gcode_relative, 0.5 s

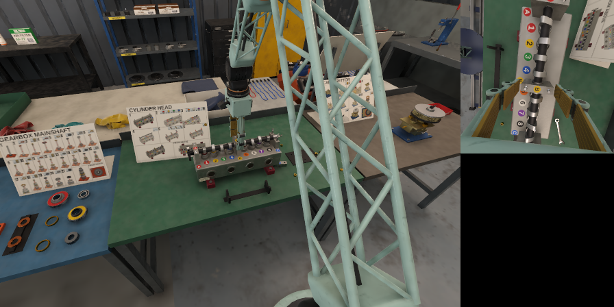R 790 -54 996, 0 0 -100, 100 0 0, 94. Base. Head -16 43. Camera 60 187 1621, 70 -20 -68, -27 -96 0

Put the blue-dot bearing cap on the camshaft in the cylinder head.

G91 G1 X-2.1 Y-7.7 Z31.8 A0.0 B0.0 C5.5 S53.6
